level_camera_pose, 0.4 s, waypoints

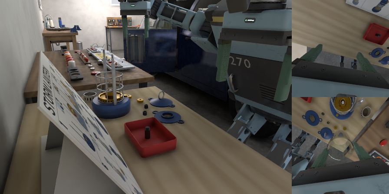R -40 66 873, 1 100 1, -94 0 34, 80. L 184 111 355, 0 100 0, -48 0 88, 110. Base. Camera 349, 0 36 93, 100 0 0
R490516468501600501406500534080 L546528339500600500452500588110 B500500500

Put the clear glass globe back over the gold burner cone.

R483518446500600501406500534077
